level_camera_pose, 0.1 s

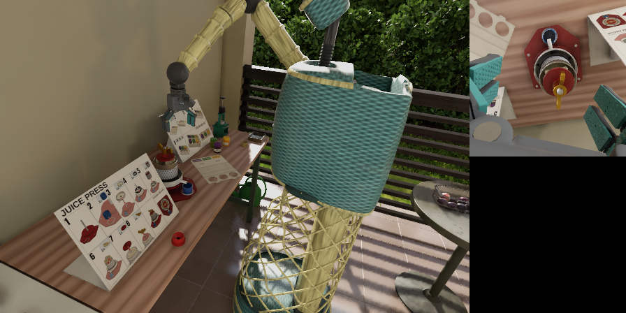R -209 451 1091, 0 100 0, -76 0 -66, 112. Base. Camera 774, 4 47 88, 100 -8 0
R448613523500600500424500434112 B500500500

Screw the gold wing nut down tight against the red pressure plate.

done
